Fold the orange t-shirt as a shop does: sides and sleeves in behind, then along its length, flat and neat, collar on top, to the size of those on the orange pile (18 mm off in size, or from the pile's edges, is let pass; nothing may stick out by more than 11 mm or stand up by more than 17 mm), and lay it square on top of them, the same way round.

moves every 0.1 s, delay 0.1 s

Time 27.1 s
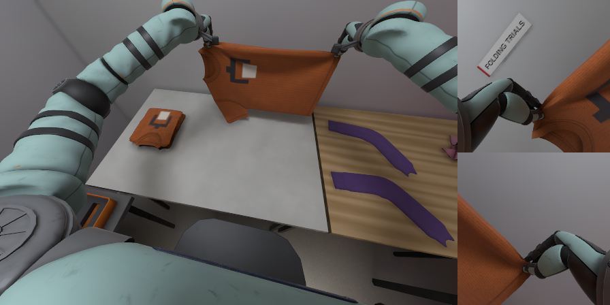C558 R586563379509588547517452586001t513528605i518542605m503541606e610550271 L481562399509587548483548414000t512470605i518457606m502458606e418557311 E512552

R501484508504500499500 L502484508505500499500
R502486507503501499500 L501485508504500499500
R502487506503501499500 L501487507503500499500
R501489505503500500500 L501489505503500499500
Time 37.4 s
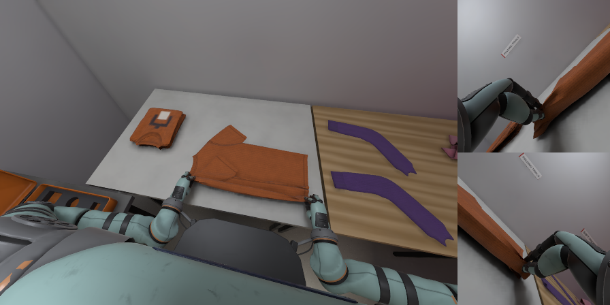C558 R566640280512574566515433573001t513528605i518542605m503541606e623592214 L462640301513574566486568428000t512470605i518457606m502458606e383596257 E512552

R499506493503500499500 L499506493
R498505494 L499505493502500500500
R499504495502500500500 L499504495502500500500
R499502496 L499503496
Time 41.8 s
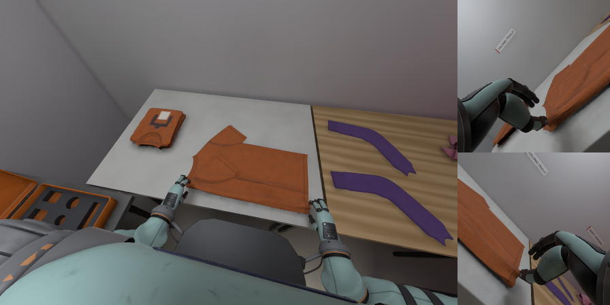C558 R565634272510583555513444582030t513518604i518561605m504561605e626588210 L460633291511583555484556419026t513479604i518442605m504440605e378595239 E512552

R506500523497493496500 L504500516499500500500t501489498i500507499m500504499
R507500527497492496500 L505500518498500501500t500501500i500499500m500501500
R507499529496491495500 L506499521498500501500t500504501
R507499528495490495500e507477524 L506499524498500500500m500498501e507505520
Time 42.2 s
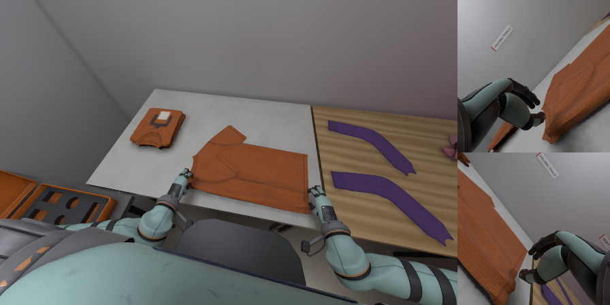C558 R567634282510585552501448585030t513518604i518561605m504561605e628582217 L462634299510584553483554417019t513475603i518445605m504443605e380597243 E512552

R506498525495489495500 L507499524498500500500e507504521
R504498521495489496500 L507499524498500500500e508504520
R503498518494489497500 L507498523497500500500
R504498517494489497500 L508498523497500501500
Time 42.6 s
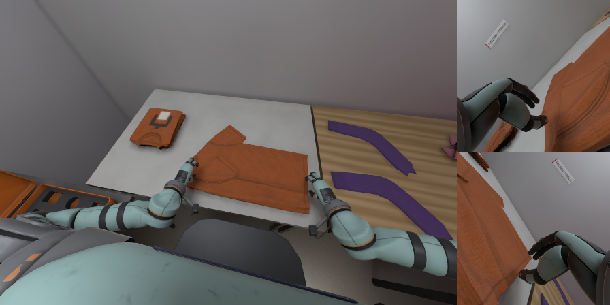C558 R570635293508588547483455588030t513518604i518561605m504561605e631572226 L465634309510586550484551415025t513479604i518442605m504441605e383599251 E512552

R503497515495488497500 L509498523496500501500
R503497514495488497500 L509497523495500501500
R503498513495489498500 L510497522494500501500e512501524
R503498513494489498500 L511498522494500501500e513501525
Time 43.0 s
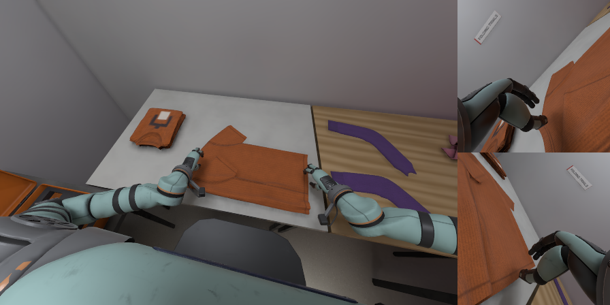C558 R571634300504591540465463586030t513518604i518561605m504561605e632563231 L469634320508590543483544412026t513480604i518442605m504441605e388601260 E512552

R503498512494488497500 L512498522495500501500e514502523
R502498511495488497500 L513497522495500501500
R502498511495489497500 L513497522494500501500
R502498511495489497500 L513497521494500501500
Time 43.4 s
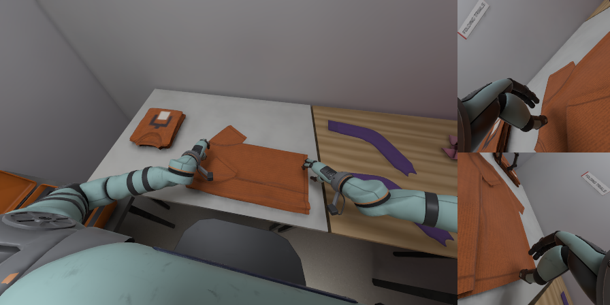C558 R572634305502594533449472581030t513518604i518561605m504561605e632557235 L475634330506593536482536408026t513480604i518442605m504441605e394602270 E512552

R502498511495489497500 L513497521495500501500
R501498510494489497500 L513497522495500501500e517496523
R501498510494489497500 L514497522494500501500
R502498511495489497500 L514497521494501501500
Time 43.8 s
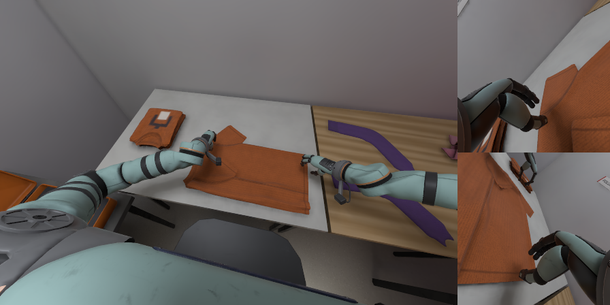C558 R573634310501597525434482573030t513518604i518561605m504561605e629550242 L480634340505596527482528406026t513480604i518442605m504441605e402602279 E512552

R501498512495488497500 L513497521495501500500
R502497512494488497500 L512498521495500500500
R502497512494489497500 L511498521495500501500
R502498513495489497500 L511499521495500501500
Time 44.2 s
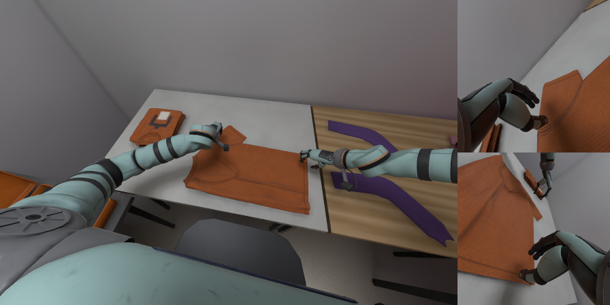C558 R574634315501598518422490561030t513518604i518561605m504561605e624542253 L486634349504598519481519404026t513480604i518442605m504441605e410600288 E512552

R502500514495489498500 L511501521495500501500
R502501514495489499500 L510503521496500501500e518491516
R502504513495489499500 L510505520496500500500
R501506513495489499500 L509507519496500500500
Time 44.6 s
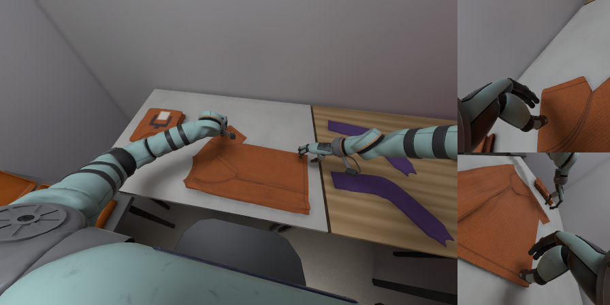C558 R575635321501599511412496547030t513518604i518561605m504561605e617537263 L491636359502599511481511402026t513480604i518442605m504441605e419597295 E512552

R501508512496490500500 L508507517496500501500
R501509511497491500500 L507507515497500501500
R501508510497492500500 L507507512497500500500
R501507508497493500500 L506505511498500500500
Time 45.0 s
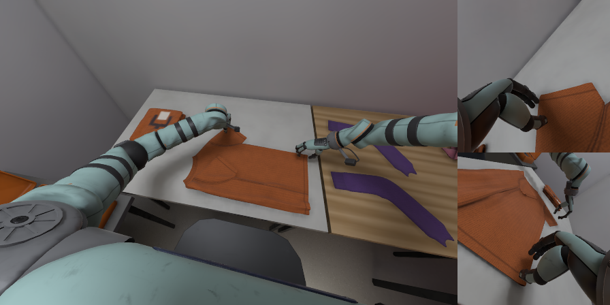C558 R576640326500600504406498533030t513518604i518561605m504561605e610541271 L495640366501600504481504402026t513480604i518442605m504441605e427595299 E512552

R500506507498495499500 L504504510498500501500
R499504506499496499500 L503503508
R500503504499496500500 L502502506499500500500
R500502503499497500500 L502502504
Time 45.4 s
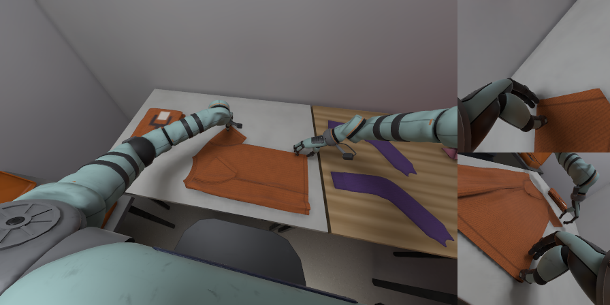C558 R576643330500600501403500526030t513518604i518561605m504561605e605546275 L497642370500600501481501402026t513480604i518442605m504441605e432593301 E512552

hold
L500499499500500500500
hold
L499498499
hold
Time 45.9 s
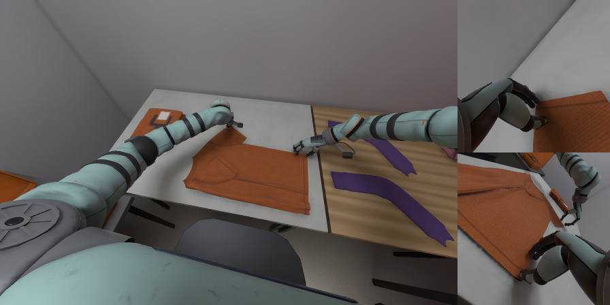C558 R576643331500600500403500524030t513518604i518561605m504561605e604547277 L498643371500600500481500402026t513480604i518442605m504441605e434593302 E512552

hold
R499501499 L499500499
R499503499 L499502498
R499503499 L499504498
R498503499 L499504498
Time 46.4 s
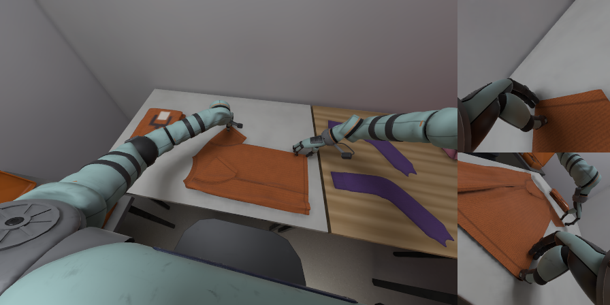C558 R576645331500600500403500524030t513518604i518561605m504561605e604548277 L497644371500600500481500402026t513480604i518442605m504441605e434593302 E512552

R498504499 L499503498
R498503499 L499503498
R498502499 L499502498
R499501499 L499501498
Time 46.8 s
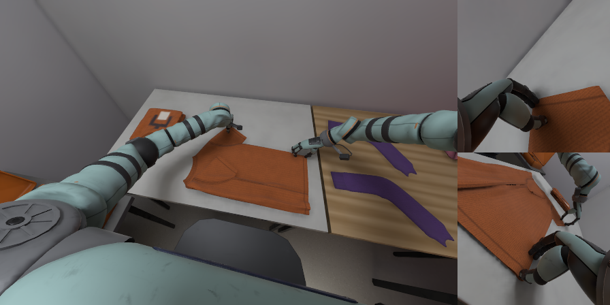C558 R576646331500600500403500524030t513518604i518561605m504561605e603550277 L497646371500600500481500402026t513480604i518442605m504441605e434594301 E512552

hold
hold
hold
R498501500t500505500i500495500m500496500 Lt500495500i500504500m500505500
R497501500 L499500498
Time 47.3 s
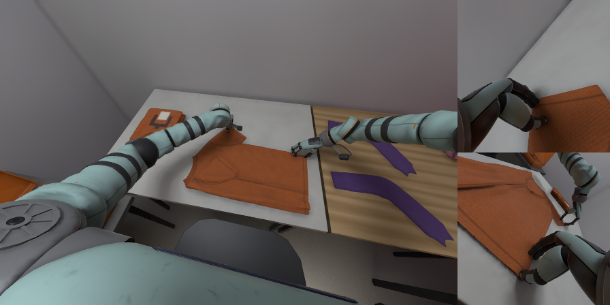C558 R576647331500600500403500524030t513518604i518560605m504560605e603551278 L497646371500600501481501402025t513479604i518442605m504441605e434594301 E512552

R497500500t500505500i500495500m500496500 Li500504500m500505500
R497501500t500505500i500495500m500496500 L499500498t500496500i500504500m500505500
R497501500t500505500i500495500m500496500 L499500498i500504500m500505500
R497501499t500505500i500495500m500496500 L499500498t500496500i500504500m500505500
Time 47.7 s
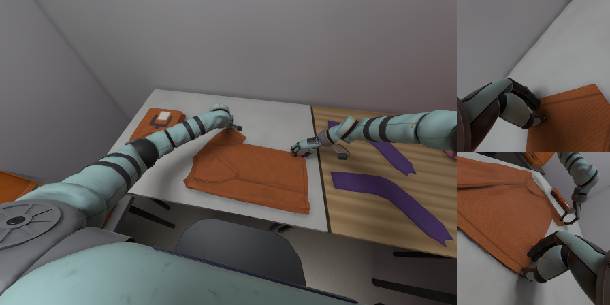C558 R574647332500600500403500524020t512522605i518554605m504555605e603551278 L497646370500600501481501402015t513474604i518447605m504448605e434595301 E512552

R497501499t500505500i500495500m500496500 L499500497t500496500i500504500m500505500
R497501500t501506500i500494500m500496500 Lt500496500i500504500m500505500
R496501500t501506500i500494500m500496501 L499500498t500496500i500504500m500505500
R496501500t501506500i500494500m500496501 L499500498t500495500i500504500m500505500
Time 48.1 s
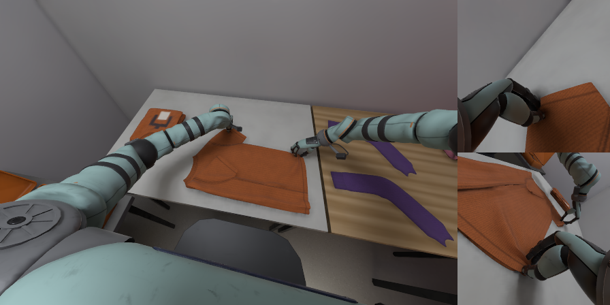C558 R573646332500600500403500524009t512527605i518548606m504550605e602550279 L497646370500600501481501402005t513471605i518452605m504454605e433595301 E512552

R497501500t500506499i500494499m500495500 Lt500495500i500504500m500505500
R497501499t500507500i500494499m500494500 Lt500495500i500504500m500505500
R498501499t500507499i500494498m500494499 Lt500494500i500505500m500505500
Rt500502499m500494499 Lt500493499i500505499
